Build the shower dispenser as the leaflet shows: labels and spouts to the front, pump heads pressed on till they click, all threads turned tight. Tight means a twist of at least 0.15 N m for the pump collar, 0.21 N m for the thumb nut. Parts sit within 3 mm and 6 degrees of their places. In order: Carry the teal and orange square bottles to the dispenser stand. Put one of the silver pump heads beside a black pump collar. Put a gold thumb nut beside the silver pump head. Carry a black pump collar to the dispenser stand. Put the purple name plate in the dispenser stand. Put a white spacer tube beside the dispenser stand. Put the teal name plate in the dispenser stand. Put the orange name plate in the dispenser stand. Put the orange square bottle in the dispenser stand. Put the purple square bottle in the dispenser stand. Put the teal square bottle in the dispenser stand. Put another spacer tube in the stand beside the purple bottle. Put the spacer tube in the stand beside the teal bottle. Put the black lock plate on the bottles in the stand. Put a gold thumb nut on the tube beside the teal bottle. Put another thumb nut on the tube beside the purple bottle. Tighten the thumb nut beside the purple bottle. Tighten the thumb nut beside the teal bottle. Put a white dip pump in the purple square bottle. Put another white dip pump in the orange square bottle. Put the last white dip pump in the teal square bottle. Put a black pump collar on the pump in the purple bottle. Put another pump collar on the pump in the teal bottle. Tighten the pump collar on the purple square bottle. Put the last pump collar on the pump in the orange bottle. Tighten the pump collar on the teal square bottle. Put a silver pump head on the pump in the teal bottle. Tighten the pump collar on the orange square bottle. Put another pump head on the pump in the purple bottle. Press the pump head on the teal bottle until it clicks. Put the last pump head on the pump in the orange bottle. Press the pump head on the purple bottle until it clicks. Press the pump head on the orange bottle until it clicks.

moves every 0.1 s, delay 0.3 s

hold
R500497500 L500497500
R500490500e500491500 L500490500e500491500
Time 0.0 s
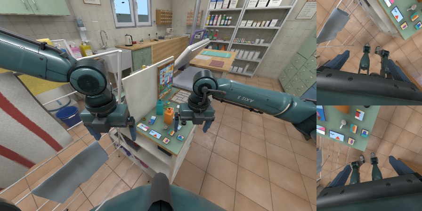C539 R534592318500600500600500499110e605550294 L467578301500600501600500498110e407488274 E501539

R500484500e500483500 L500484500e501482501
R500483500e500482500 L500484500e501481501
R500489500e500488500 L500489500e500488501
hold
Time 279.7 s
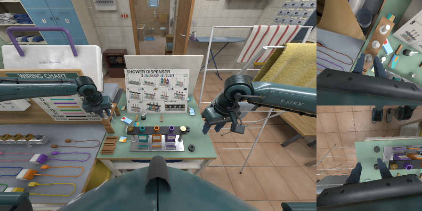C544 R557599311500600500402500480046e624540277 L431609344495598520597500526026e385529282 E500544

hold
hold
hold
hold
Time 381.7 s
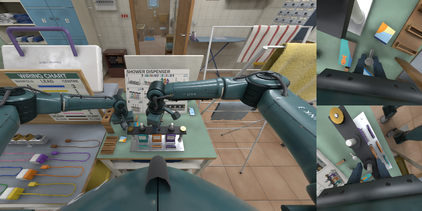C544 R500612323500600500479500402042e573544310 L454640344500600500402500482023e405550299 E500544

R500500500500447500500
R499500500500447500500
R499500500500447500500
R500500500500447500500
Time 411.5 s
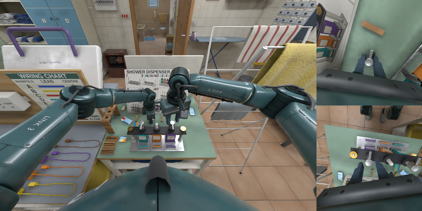C544 R517599323500600500407500463034e590552304 L490640358500600500519500402023e441555309 E500544

R501515500
hold
hold
R500500500500500500480
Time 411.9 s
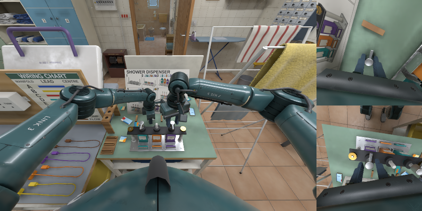C544 R517604323500600500407500463034e590554303 L490640358500600500519500402023e441555309 E500544

hold
hold
hold
hold
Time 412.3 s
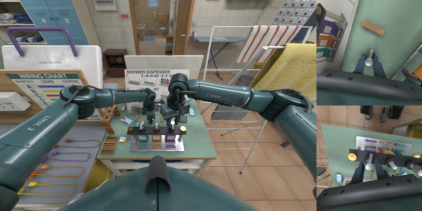C544 R518604323500600500407500463025e591554303 L490640358500600500519500402023e441555309 E500544

R500499500
R500498500
R500497500500500500490
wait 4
R500497500501500500511
hold
R500498500500500500500
hold
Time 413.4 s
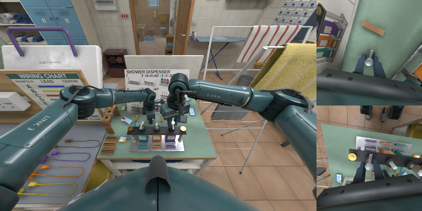C544 R518604323500600499407500463022e591554303 L490640358500600500519500402023e441555309 E500544

R500495500 L501499500
R500484499 L501496500
R503472499 L501486497500504500500e496487502
R508462498 L502473492500511500500
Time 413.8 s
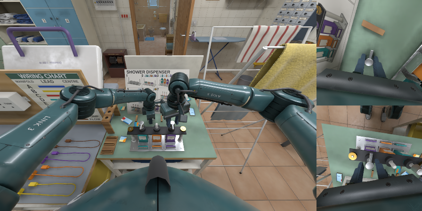C544 R518603323500600500407500463033e591554303 L490640358500600500520500402023e441555309 E500544

R517460497 L503464487500516500500
R528466495e525472489 L505462482499518500500
R537475493e533475483 L506463478499519500500
R542484492e537488477 L508464476500519500500
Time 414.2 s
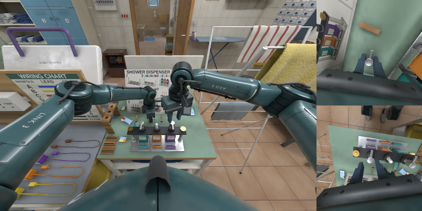C544 R519595323500600500407500463033e592548303 L490636357500600500515500401023e439550310 E500544

R545491492 L508465475500518500500
R546495492 L508465475499518500500
R544499492 L508467474499519500500
R541501492 L508468473499519500500e495478496
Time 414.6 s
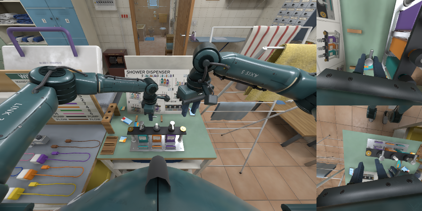C544 R534581320500600500407500463033e605540296 L493618347500600501484501401023e432539310 E500544

R529501494 L509469471499518500500
R513500498 L509470470499518500500
L508478471500518500500
L507491473500516500500
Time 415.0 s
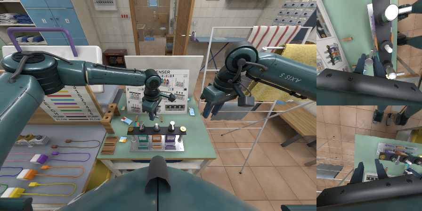C544 R553580317500600500407500463033e619540283 L496603336500600500456500410023e429529308 E500544

R500500500 L506499480499523500500
L504501491499538500500e502502501
R500500500 L501501499499549500500e500503501
L500500501500553500500
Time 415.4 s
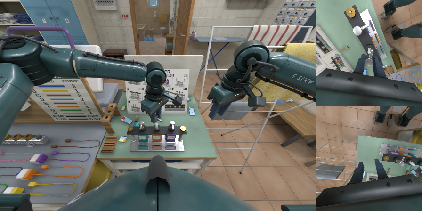C544 R557579316500600500407500463033e621540280 L500593323500600501434500425023e428524307 E500544

L500500500500541499500
L500500500500520500500
L500500500500505500500
hold
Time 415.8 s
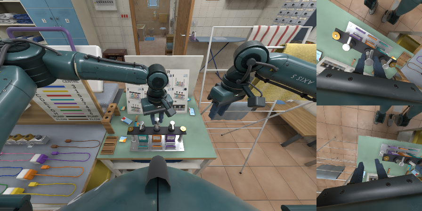C544 R557579316500600500407500463033e621540280 L501594321500600500402500482023e428526308 E500544

hold
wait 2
L500500499
hold
hold
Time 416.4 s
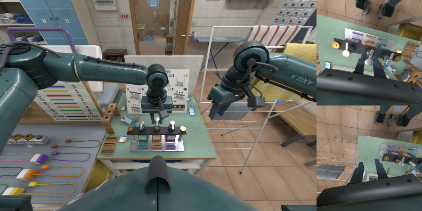C544 R557580316500600500407500463033e621540280 L501594320500600500400500499023e428527308 E500544

hold
L499507505500501500500
L498513509
L499513507
L500510502
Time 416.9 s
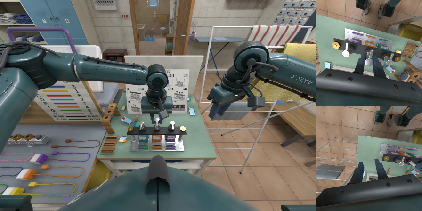C544 R557579316500600500407500463033e621540280 L501594320500600500400500499023e428527308 E500544

L500508499
L500508500e500500500
L500510500
L500511500
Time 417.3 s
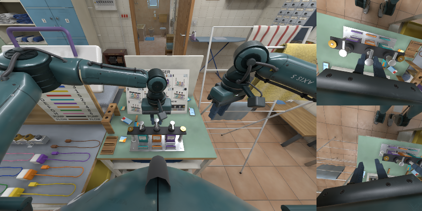C544 R557580316500600500407500463033e621540280 L500598323500600500400500500023e428530308 E500544

L499510500
L499509499
hold
hold
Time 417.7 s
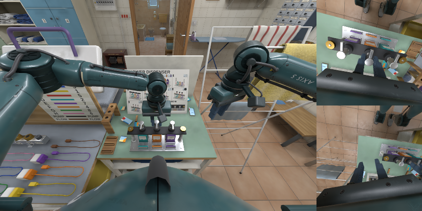C544 R557579316500600500407500463033e621540280 L501601323500600501400500500023e429530309 E500544

L500503500
L500499500
L500497500
hold
hold
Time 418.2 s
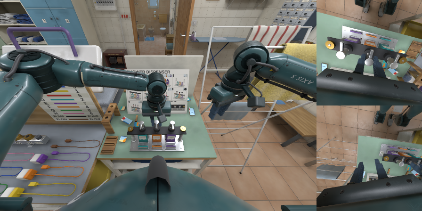C544 R557579316500600500407500463033e621541280 L500601323500600501400500500023e428530309 E500544

L500498500500500500510
hold
hold
hold
L500494500
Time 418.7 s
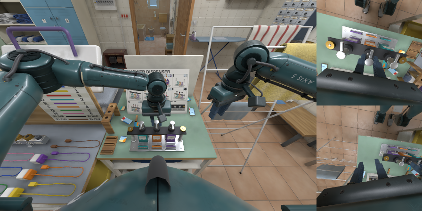C544 R557579316500600500407500463033e621540280 L500601323500600500400500500023e428530308 E500544

L500482501
L500480501
L500489501
hold
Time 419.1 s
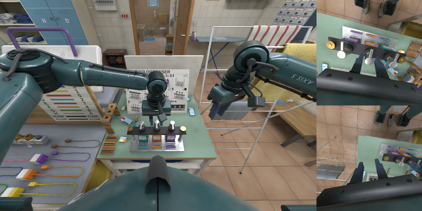C544 R557579316500600500407500463033e621540280 L500600323500600500400500500033e428530308 E500544

hold
L500501499500500500476
hold
L500500500
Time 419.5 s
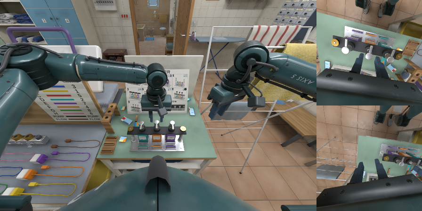C544 R557579316500600500407500463033e621540280 L500594323500600500400500500033e428527308 E500544

hold
hold
hold
L500501500
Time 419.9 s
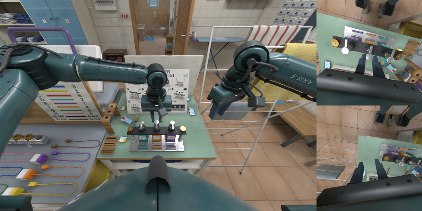C544 R557579316500600500407500463033e621540280 L500594323500600500400500500015e428527308 E500544

L500507500
L500513500
L500516500
L500517499e502505501
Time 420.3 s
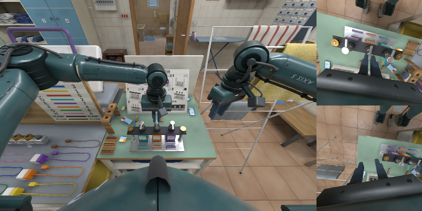C544 R557579316500600500407500463033e621540280 L500595323500600500400500500008e428527308 E500544

L500518500
L500515500
hold
hold
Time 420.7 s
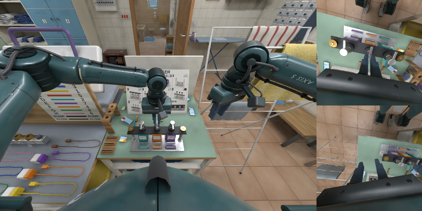C544 R557579316500600500407500463033e621540281 L501598324500600501400500500008e428529309 E500544

L500506500
L500499500499500500526
L500497500
hold
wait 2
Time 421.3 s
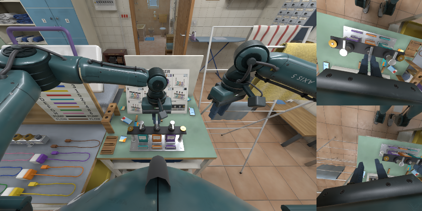C544 R557579316500600500407500463033e621540280 L501597323500600500400500500013e428528308 E500544

hold
L500502500
L500510500
L500518499
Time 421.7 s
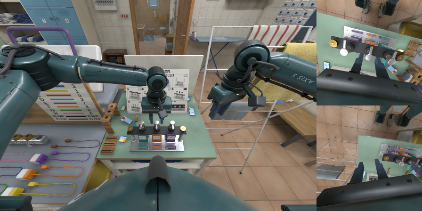C544 R557579316500600500407500463033e621540280 L501597323500600500400500500034e428528308 E500544

L500514499
L500505500
hold
L500501500500500500480
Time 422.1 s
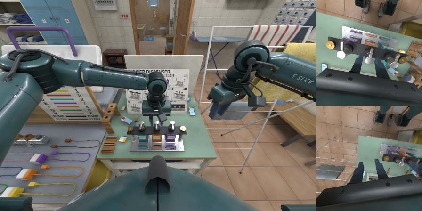C544 R557579316500600500407500463033e621540280 L501602323500600500400500500034e429530308 E500544

hold
hold
hold
L500499500
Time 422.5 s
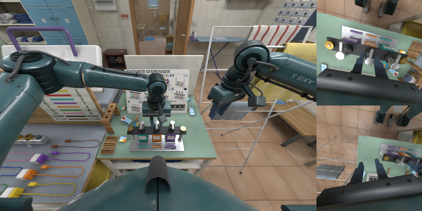C544 R557579316500600500407500463033e621540280 L501602323500600500400500500025e429531308 E500544

L500498500
L500497500
hold
hold
L500497500500500500510
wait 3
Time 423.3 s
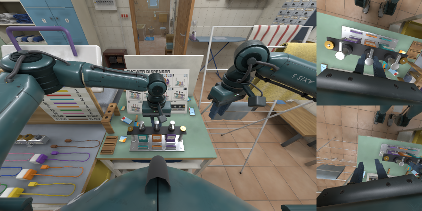C544 R557579316500600500407500463033e621540280 L501602323500600500400500500023e429531308 E500544

L500495500
L500484500
L495471500500499500500e494482496
L487459498500497500500e485476492
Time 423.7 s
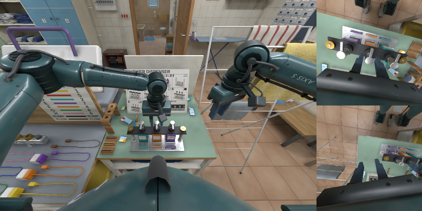C544 R557579316500600500407500463033e621540280 L501601323500600500400500500033e428531308 E500544

L474458496500496500500e474478488
L461468494500495500500e462484483
L452479493500495500500e455491479
L448488492500495500500e453497475
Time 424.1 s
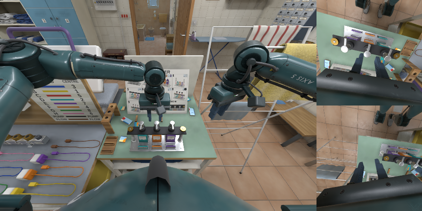C544 R556579316500600500407500463033e621540280 L498590323500600500400500498033e425524306 E500544

L446494492499495501500e453501472
L445498492499495501500e455505469
L447500492499496500500e458508467
L452502492500496500500e464509467
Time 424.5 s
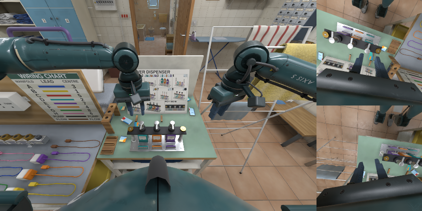C544 R557579316500600500407500463033e621540280 L478579320501600501400501490033e406519297 E500544

L465503494500497501500
L484502498
L497500500
hold
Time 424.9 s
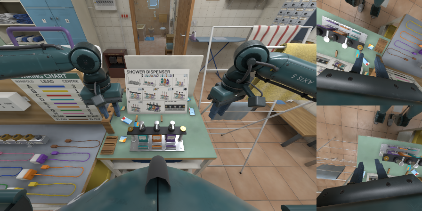C544 R557579316500600500407500463033e621540280 L456579316501600500401501484033e388523283 E500544

hold
hold
hold
hold
